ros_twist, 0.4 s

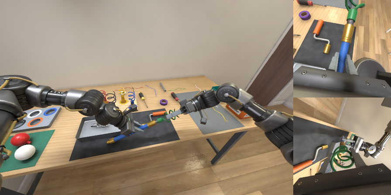R 518 -81 169, -22 87 -44, -67 20 71, 54. L 484 68 99, 26 -59 -76, -95 -28 -11, 21. Base. Camera 137 6 581, 79 6 -61, 8 -100 0

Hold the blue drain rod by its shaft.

right_twist: {linear: {x: 0.002, y: -0.010, z: 0.007}, angular: {x: -0.39, y: 1.69, z: -0.84}}
right_gripper: {position: 0.041}
left_twist: {linear: {x: 0.000, y: 0.000, z: 0.000}, angular: {x: 0.00, y: 0.00, z: 0.00}}
left_gripper: {position: 0.008}
cmd_vel: {linear: {x: 0.000, y: 0.000}, angular: {z: 0.000}}
